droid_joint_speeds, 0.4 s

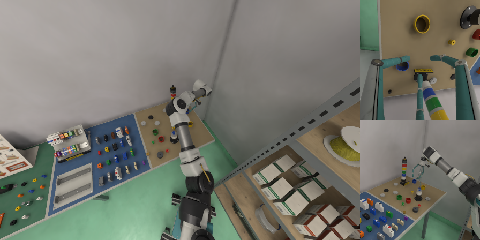R joints 134 45 91 77 71 87 37, 282 -812 98, 30 14 -94, 86 38 33, 65, tips 0 -39 200, 34 19 199, -34 20 199. Torso joints 233. Base. Head -74 53. Camera 129 -83 948, 17 -57 -80, -96 -28 0

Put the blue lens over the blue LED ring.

[-0.13, 0.36, 0.12, -0.60, 0.06, -0.01, 0.34, 0.63, 0.000, 0.000, 0.000, 0.000, 0.000, 0.000, 0.000, 0.000, 0.000, 0.000, 0.000, 0.000, 0.000, 0.00, 0.00]
